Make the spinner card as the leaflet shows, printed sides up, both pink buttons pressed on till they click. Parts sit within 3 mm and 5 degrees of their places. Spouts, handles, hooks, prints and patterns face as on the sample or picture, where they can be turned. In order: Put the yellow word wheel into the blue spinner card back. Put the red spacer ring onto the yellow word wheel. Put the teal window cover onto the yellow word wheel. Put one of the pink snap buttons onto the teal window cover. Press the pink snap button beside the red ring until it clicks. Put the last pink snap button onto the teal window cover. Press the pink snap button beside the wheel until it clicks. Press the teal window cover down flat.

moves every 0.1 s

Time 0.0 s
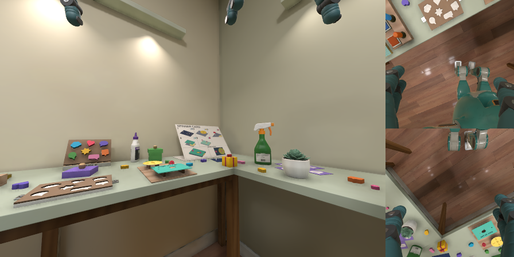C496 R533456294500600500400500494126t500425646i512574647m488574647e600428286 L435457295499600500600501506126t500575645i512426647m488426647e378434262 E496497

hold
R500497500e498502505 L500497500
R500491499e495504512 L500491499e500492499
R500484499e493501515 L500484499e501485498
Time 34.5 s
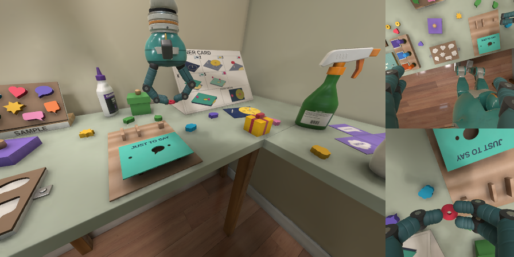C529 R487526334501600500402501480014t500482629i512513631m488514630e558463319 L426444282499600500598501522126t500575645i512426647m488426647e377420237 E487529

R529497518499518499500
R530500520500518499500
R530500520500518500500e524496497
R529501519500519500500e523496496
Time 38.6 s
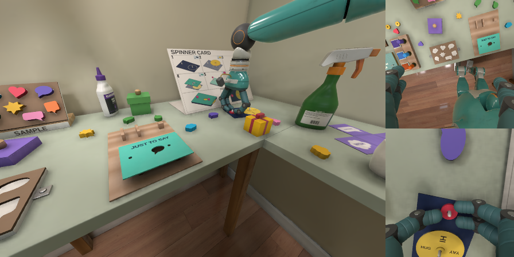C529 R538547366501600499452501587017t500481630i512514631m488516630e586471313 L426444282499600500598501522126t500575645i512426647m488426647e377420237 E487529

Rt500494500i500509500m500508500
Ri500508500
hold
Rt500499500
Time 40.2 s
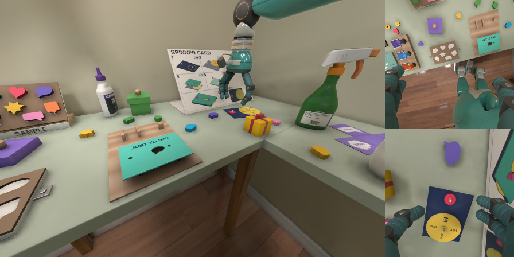C529 R537531365501600500452501587082t500450644i512550646m488550646e588463312 L426444281499600500598501521126t500575645i512426647m488426647e377420237 E487529

R480482478m500510501
R473492470t500495499i500505500
R468498465
R465500462500499500500t500498500
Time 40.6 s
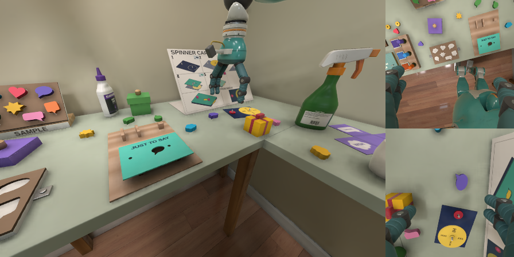C529 R526526353501600500452500587102t500440645i512559647m488559647e587461313 L426444281499600500598501522126t500575645i512426647m488426647e377421237 E487529

R465500462
R465500462e483497506
R465500461
R465500461
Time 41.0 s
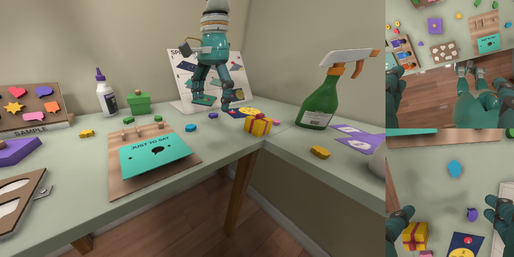C529 R510526336501600501451500587104t500439646i512559647m488559647e580460315 L426444281499600500598501522126t500575645i512426647m488426647e377420237 E487529

R465501461
R465500462
R465500462
R466502463499499500500
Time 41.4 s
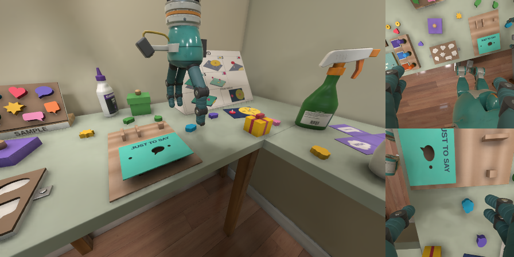C529 R494527319501600501451500587104t500439646i512559647m488559647e567462318 L426444281499600500598501522126t500575645i512426647m488426647e377421237 E487529

R468505464e466502503
R473511470
R480516478
R488517486
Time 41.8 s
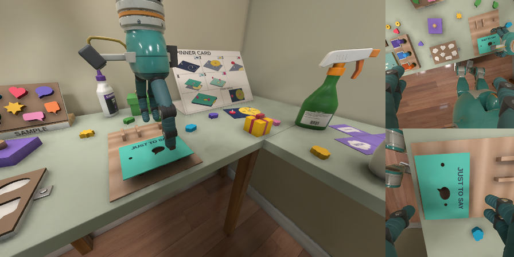C529 R482531306502600500450501587104t500439646i512559647m488559647e554464319 L426444281499600500598501522126t500575645i512426647m488426647e377421237 E487529

R493514491
R496508496
hold
hold
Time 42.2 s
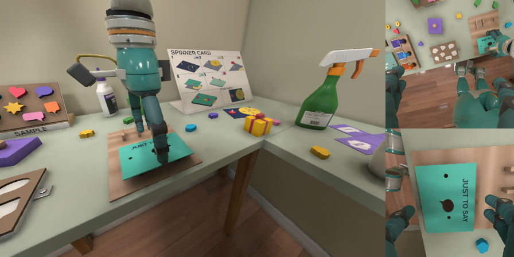C529 R480535304501600500450501587104t500439646i512559647m488559647e551467319 L426444281499600500598501522126t500575645i512426647m488426647e377421237 E487529

hold
R501505500
R501510499500499501500
R501511499
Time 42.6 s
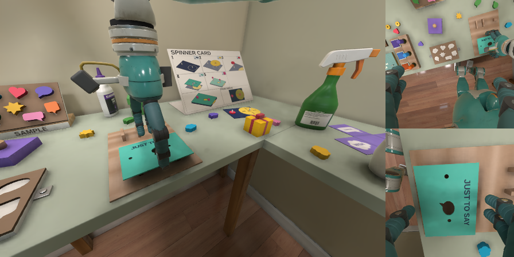C529 R480538304501600500449500586104t500439646i512559647m488559647e551468319 L426444281499600500598501522126t500575645i512426647m488426647e377421237 E487529

R501509500
R500507500
R499506500
hold
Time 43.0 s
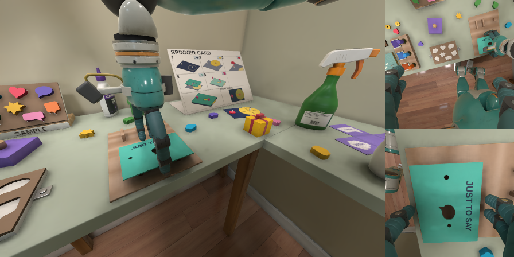C529 R480541304501600500449500586104t500439646i512559647m488559647e551471319 L426444281499600500598501522126t500575645i512426647m488426647e377421237 E487529

R500501500
Rt500505500i500496500m500496500
Rt500506500i500495500
Ri500495500m500495500
Ri500496500m500496500
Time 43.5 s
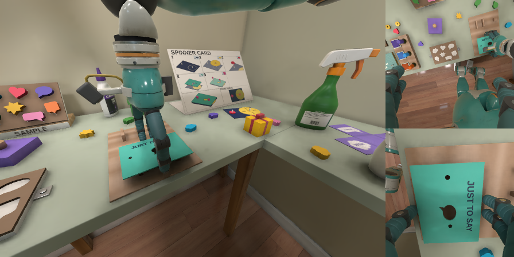C529 R480541304501600500449500586094t500444646i512555647m488556647e551471319 L426444281499600500598501522126t500575645i512426647m488426647e377421237 E487529

hold
Rt500498500i500499500m500499500
hold
Rt500500501i500498500m500499500
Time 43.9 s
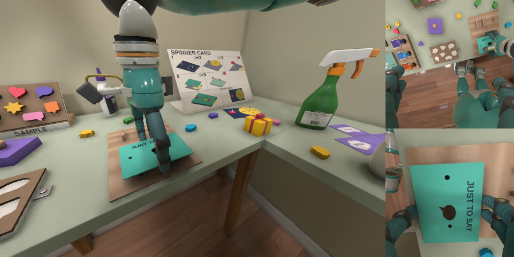C529 R480541304501600500449500586094t500443646i512554646m488554647e551471319 L426444281499600500598501522126t500575645i512426647m488426647e377421237 E487529

Rt500501500m500498500
Rt500503500i500499500m500499500
Ri500499500
R500499500i500498500m500499500
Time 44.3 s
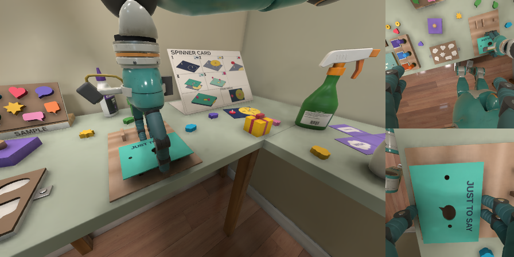C529 R480541304501600500449500586092t500444646i512553646m488553647e551471319 L426444281499600500598501522126t500575645i512426647m488426647e377421237 E487529

R500495500
R500489500
R500481500500501500500
R502476502
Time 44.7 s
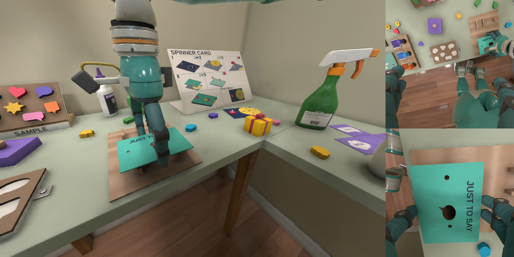C529 R480536304500600500450500587092t500444646i512553646m488553647e552468319 L426444281499600500598501522126t500575645i512426647m488426647e377421237 E487529

R507475507500502499500
R514478512500503499500e517483501
R522486519500503500500e526487500
R529495526500503500500e533494498
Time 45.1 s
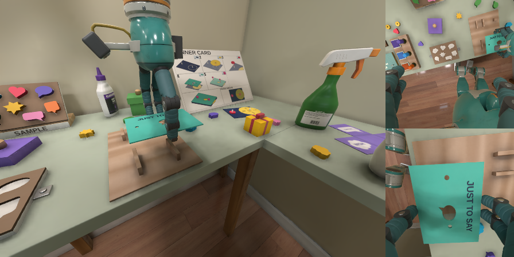C529 R486527309501600500453500588092t500444646i512553646m488553647e559462319 L426444281499600500598501522126t500575645i512426647m488426647e377421237 E487529

R534499530500503500500e537497496
R537500532500504500500e537498495
R537501532500504500500e537498493
R537500533500504500500
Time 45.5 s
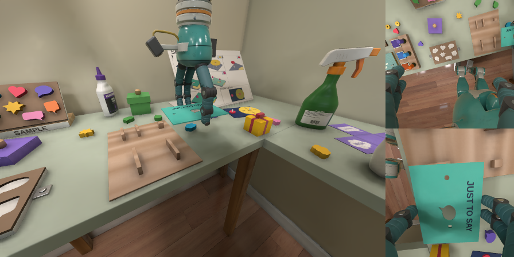C529 R502526322500600500458500591092t500444646i512553646m488553647e575460317 L426444282499600500598501522126t500575645i512426647m488426647e377420237 E487529

R537499533500504500500
R537501532500504499500
R536500532500504500500
R536500532500504500500
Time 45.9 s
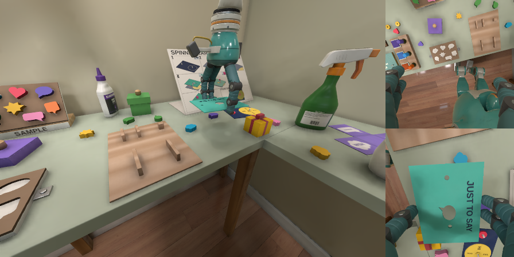C529 R519527336500600499464501593092t500444646i512553646m488553647e588460312 L426444281499600500598501522126t500575645i512426647m488426647e377421237 E487529

R537500532501504500500
R537500533501504500500e516497492
R537501533500504499500e511496494
R535502531500504499500e510499494
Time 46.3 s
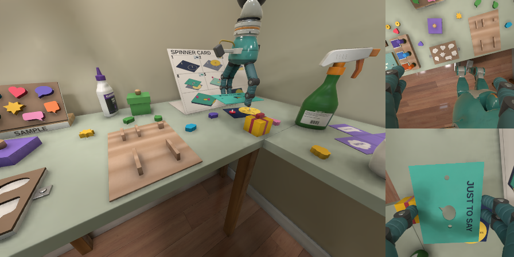C529 R535526351500600499470501595092t500444646i512553646m488553647e595459309 L426444282499600500598501522126t500575645i512426647m488426647e377420237 E487529

R532509527500504500500e506504497
R526518522500504500500e504508498
R518523516e501510500
R510523510501502500500
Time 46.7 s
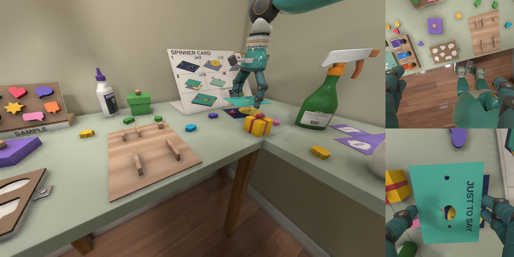C529 R547533360500600499475501597092t500444646i512553646m488553647e597462308 L426444282499600500598501522126t500575645i512426647m488426647e377421237 E487529

R506519505
R504512503500501500500
R501506502
R500502501
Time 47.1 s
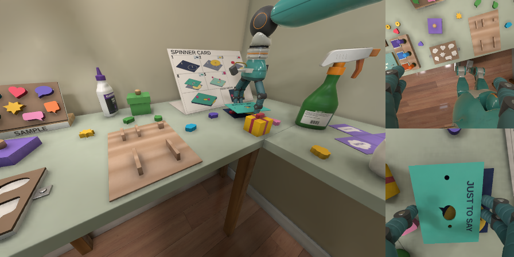C529 R549539362500600499476501597092t500444646i512553646m488553647e597465308 L426444282499600500598501522126t500575645i512426647m488426647e377420237 E487529

hold
hold
R500501506
R501502512
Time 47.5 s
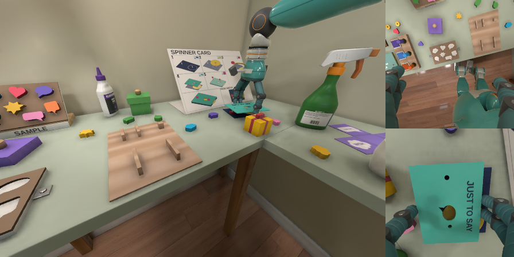C529 R549539364500600499476501597092t500444646i512553646m488553647e596465308 L426444282499600500598501522126t500575645i512426647m488426647e377420237 E487529

R501502514
R501502513
R501502509
R501502506
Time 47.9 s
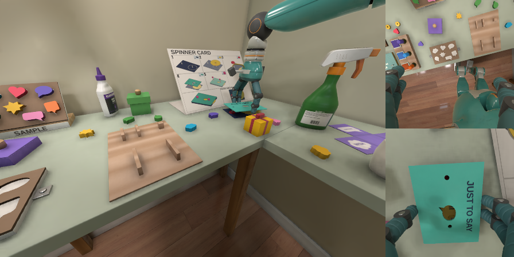C529 R550540369500600499476501597092t500444646i512553646m488553647e593467310 L426444282499600500598501522126t500575645i512426647m488426647e377420237 E487529

R500503503
R500504501
R500504500
R500504500
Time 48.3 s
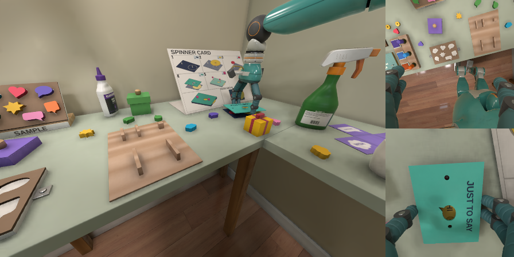C529 R550542369500600499476501597092t500444646i512553646m488553647e592468311 L426444282499600500598501522126t500575645i512426647m488426647e377420237 E487529

R500503500
R500503500
hold
hold
hold
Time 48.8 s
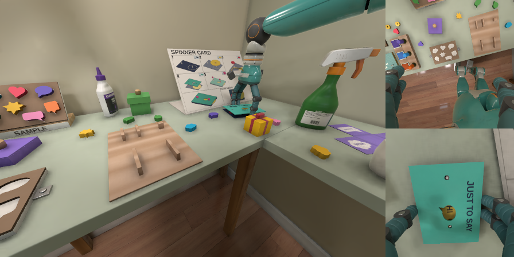C529 R550543369500600499476501597092t500444646i512553646m488553647e592468311 L426444282499600500598501522126t500575645i512426647m488426647e377420237 E487529

R500501500
R500502500t500501500i500499500
hold
Rt500499500i500501500m500501500
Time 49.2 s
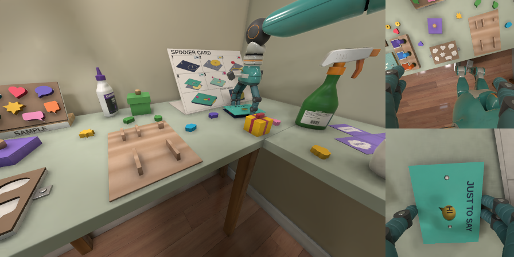C529 R550543369500600499476501597092t500444646i512553646m488553647e592469311 L426444282499600500598501522126t500575645i512426647m488426647e377420237 E487529

Rt500498500i500502500m500503500
Rt500496500i500504500m500504500
Rt500496500i500504500m500504500
Rt500498500i500504500m500503500
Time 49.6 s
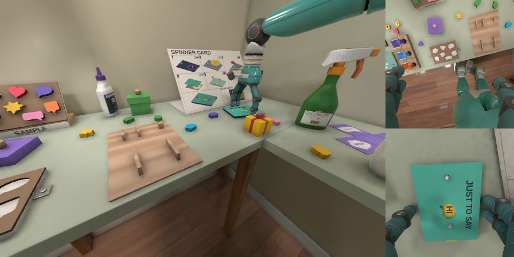C529 R550543369500600499476501597100t500440646i512557646m488557647e592469311 L426444282499600500598501522126t500575645i512426647m488426647e377420237 E487529

hold
Rt500501500
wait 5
E507499
E529497
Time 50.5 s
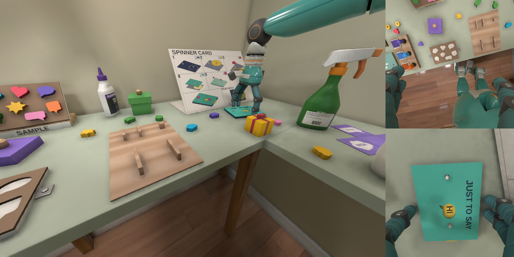C529 R551543369500600499477501597100t500441646i512558646m488558647e592469310 L426444282499600500598501521126t500575645i512426647m488426647e377420238 E488529

E560494
E594491
E621489
E636487
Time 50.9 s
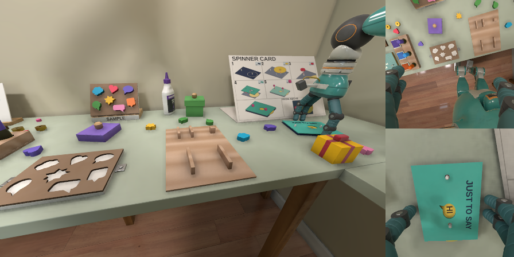C527 R597543343500600499511501599100t500441646i512558646m488558647e616469273 L451444303499600500599501486126t500575645i512426647m488426647e389420279 E512526

E640487
E630488
E607490
E574493
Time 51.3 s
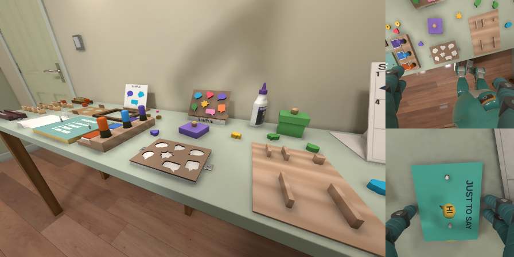C524 R649542269499600499564501577100t500441646i512558646m488558647e626467200 L504442316499600501575501434126t500575645i512426647m488426647e440419329 E543523

hold
hold
hold
hold
hold
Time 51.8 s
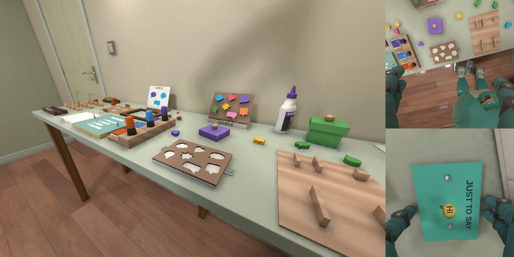C523 R650546253499600500572501569100t500441646i512558646m488558647e621471187 L512446316499600501568501426126t500575645i512426647m488426647e449423336 E549523

hold
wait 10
R500495500 L500500500500494500500t500492500i500508500m500508500
R500488500 L500500500500488500500t500488500i500512500m500512500
R500480500 L500500500500481500500t500489500i500511500m500511500
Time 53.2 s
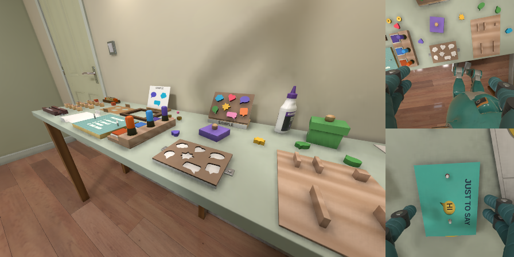C523 R650542252499600500572501569100t500441646i512558646m488558647e621470187 L512446316499600501576501435113t500566646i512436647m488436647e449423336 E549523

R499474499 L500500500500474500500t500491500i500511500m500511500
R496466495e500480491 L500500500500467500500t500493500i500511500m500511500
R492460489 L500500500500461500500t500494500i500511500m500511500
R486460481 L500500500500458500500t500494500i500511500m500511500e495495496
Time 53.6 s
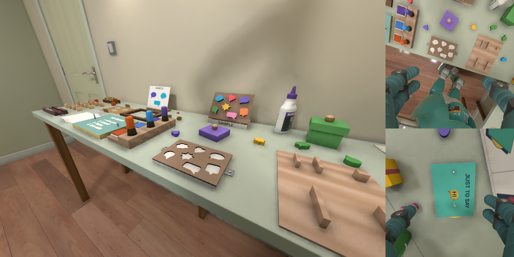C523 R647527249499600500572501569100t500441646i512558646m488558647e621462182 L512446316499600501599501483091t500557646i512449647m488449647e448422335 E549523

R482463474499500500500 L500500500500455500500t500494499i500511496m500511496
R480463470 L500499499500453500500t500493499i500511492m500511492
R478465468 L500500500500453500500t500492500i500513486m500513486
R477466468500500500500 L500500500500453500500t500491497i500512488m500512488
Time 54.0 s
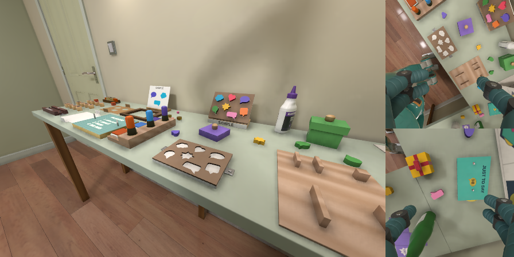C523 R638510236500600500572500569100t500441646i512558646m488558647e618454167 L512446316499600501586500551065t500548645i512466636m488466636e447420334 E549523

R478467468 L500500500500453500500t500491493i500511492m500511492
R478466468 L500500500500453500500t500491490i500510497m500510497
R478466468 L500500500500453500500t500488487i500510499m500510499e501502502
R478467468 L500500500500454500500t500489490i500506499m500506499
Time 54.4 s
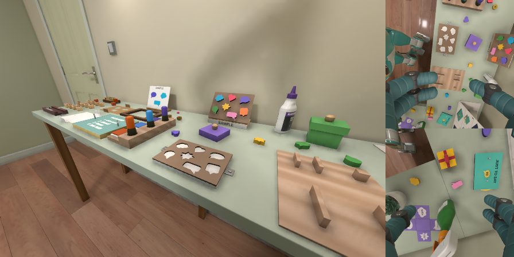C523 R629495221501600500572500569100t500441646i512558646m488558647e612447151 L512446316499600501531500595038t500533633i512478631m488478631e447419334 E549523

R478467469 L500501500500457500500t500492495i500505500m500505500
R478467469 L500500500500461500500t500494499i500504500m500504500e500501501
R480468470 L500500500500465500500t500495500
R483473474 L500500500500471500500t500492500
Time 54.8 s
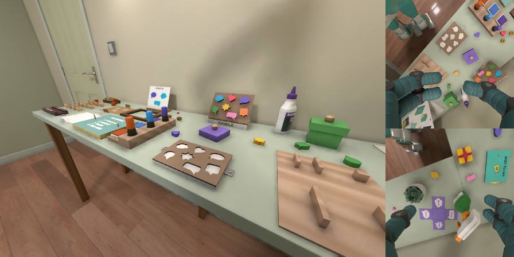C523 R619482208500600500572500569100t500441646i512558646m488558647e604442139 L512447316499600501475499597026t500525630i512482631m488482631e447420334 E549523

R485477478 L500500500500477500500
R489483484 L500500500500484500500t500495500
R493488489 L500500500500490500500t500500499i500502499m500502499
R496494494 L500500500500495500500t500497498i500504498m500504498
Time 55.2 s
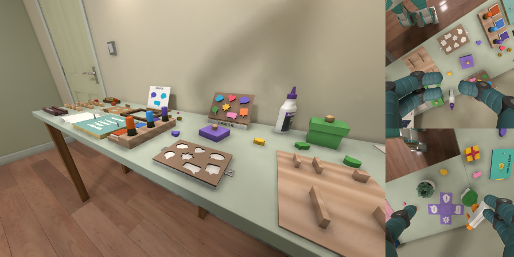C523 R615475201500600500572500569100t500441646i512558646m488558647e600441133 L512446316499600501454499589020t500520629i512483630m488483630e447419334 E549523

Lt500499500i500501500m500501500
Li500499501m500499501
Lt500500501i500498501m500498501
hold
B507505500
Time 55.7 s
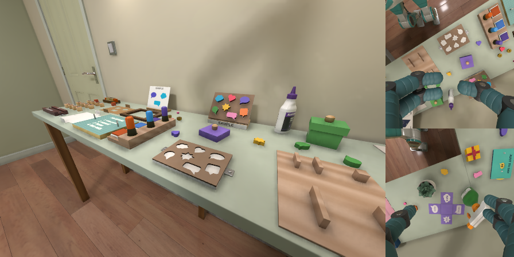C523 R615475201500600500572500569100t500441646i512558646m488558647e599441133 L512446316499600501454499589019t500519630i512483631m488483631e447419334 E549523

B518513500
L501502504499500500500 B527519500
B528520501
B521514501
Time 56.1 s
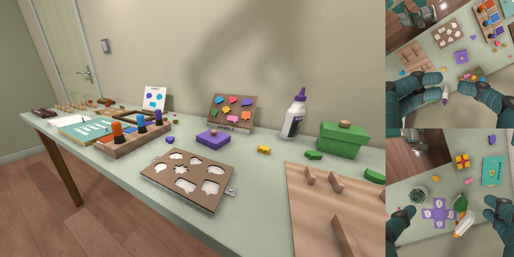C523 R614472201500600499573501568100t500441646i512558646m488558647e597438130 L513445318499600500455500589019t500519630i512483631m488483631e448417334 E549523

hold
L499497494
hold
hold
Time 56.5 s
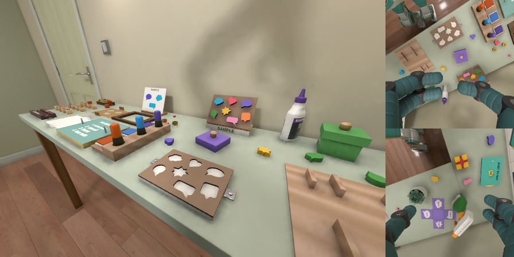C522 R614472199500600500573500568100t500441646i512558646m488558647e597439132 L513444316499600501455499590019t500519630i512483631m488483631e448417335 E549523

hold
hold
hold
hold
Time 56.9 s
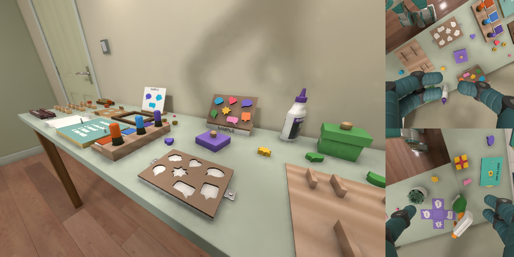C522 R614472199500600500573500568100t500441646i512558646m488558647e597439131 L513444316499600500455499590019t500519630i512483631m488483631e448417335 E549523

L500500500
hold
L499502502
L497506507500497500500
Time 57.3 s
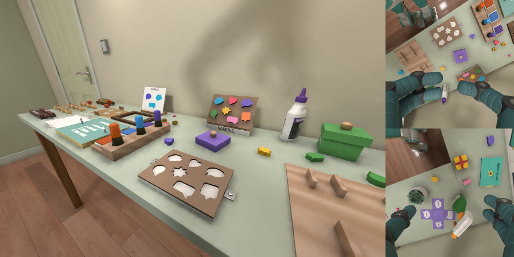C522 R614472199500600500573500568100t500441646i512558646m488558647e597439131 L513445316499600500455499589019t500519630i512483631m488483631e448417335 E549523

L494512513500495500500
L492519519500493500500
L490524525500490500500
L487529530500488500500
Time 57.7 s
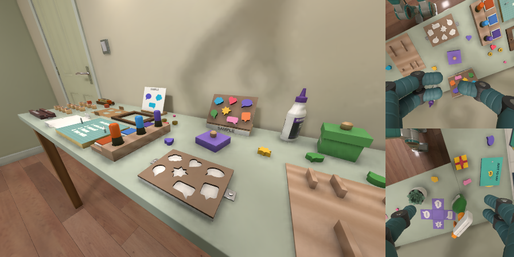C522 R614472199500600500573500568100t500441646i512558646m488558647e597439131 L509454326499600500444500583019t500519630i512483631m488483631e442423336 E549523

L485532533500487500500
L485533534500487500500
L486534535500487500500
L485534535500487500500
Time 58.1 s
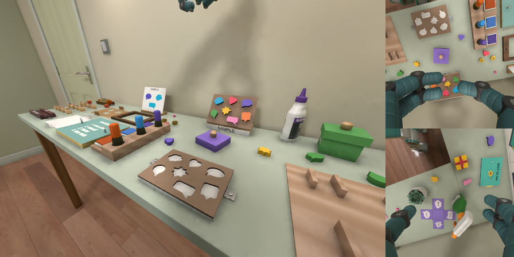C522 R614472199500600500573500568100t500441646i512558646m488558647e597439131 L502469341499600499428500570019t500519630i512483631m488483631e432432337 E549523

L485533535500487500500
L485533535501486500500
L485534535501486500500
L485533534500487500500
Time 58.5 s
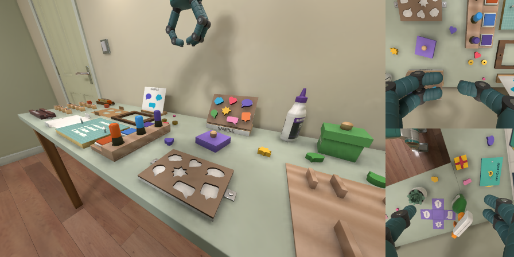C522 R614472199500600500573500568100t500441646i512558646m488558647e597439131 L495484356499600499416500554019t500519630i512483631m488483631e425438337 E549523

L484534536500487500500
L485534536501487500500
L485533535501486500500
L485534535501486500500
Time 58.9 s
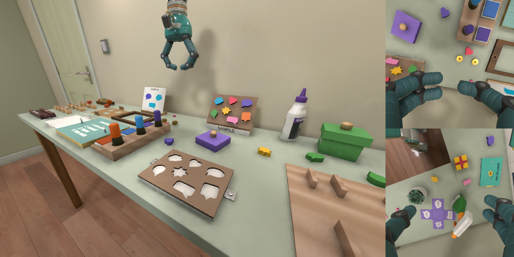C522 R614472199500600500573500568100t500441646i512558646m488558647e597439131 L488499372499600499406500535019t500519630i512483631m488483631e423441336 E549523

L485534534500487500500
L486533533500487500500
L486535534501486500500
L487535532501487500500e512502506
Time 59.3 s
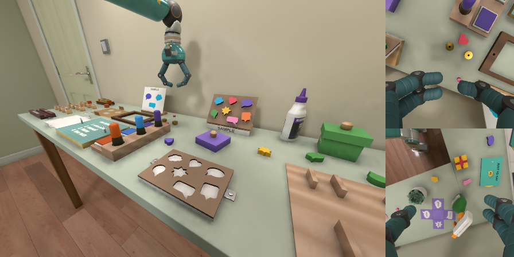C522 R614472199500600500573500568100t500441646i512558646m488558647e597439131 L482515387499600499401499515019t500519630i512483631m488483631e426443339 E549523

L487534529501488500500e514502507
L490528525501490500500
L491524519501492500500
L494518514
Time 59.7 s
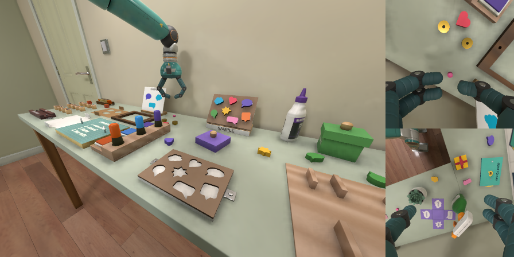C523 R614472199500600500573500568100t500441646i512558646m488558647e597439131 L477527397499600499400499501019t500519630i512483631m488483631e432445342 E549523

L496512509
L498505505
L500501501
hold
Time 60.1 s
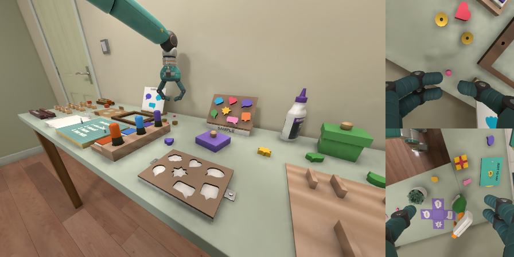C523 R614472199500600500573500568100t500441646i512558646m488558647e597439131 L477529399499600500400499501019t500519630i512483631m488483631e434446343 E549523

L500500500
L500502501
L501510502
L501518504
